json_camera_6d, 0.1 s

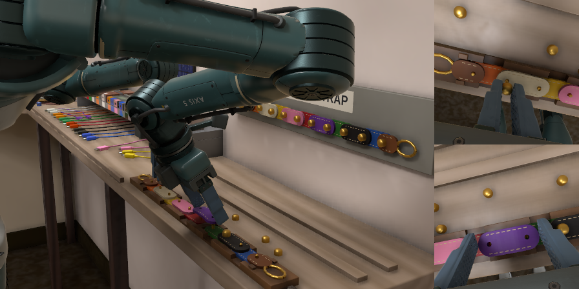R -15 107 879, 40 80 45, 50 22 -84, 71. L -114 56 1039, -1 97 25, 50 23 -83, 12. Base. Camera 359, 0 -97 -25
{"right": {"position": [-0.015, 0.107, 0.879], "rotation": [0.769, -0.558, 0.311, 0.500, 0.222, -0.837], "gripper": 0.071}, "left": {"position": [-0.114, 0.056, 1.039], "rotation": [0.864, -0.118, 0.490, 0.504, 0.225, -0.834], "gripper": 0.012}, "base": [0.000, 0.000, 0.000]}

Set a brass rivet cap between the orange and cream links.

{"right": {"position": [-0.015, 0.113, 0.880], "rotation": [0.769, -0.558, 0.311, 0.500, 0.223, -0.837], "gripper": 0.070}, "left": {"position": [-0.114, 0.061, 1.040], "rotation": [0.864, -0.117, 0.490, 0.504, 0.225, -0.834], "gripper": 0.000}, "base": [0.000, 0.000, 0.000]}
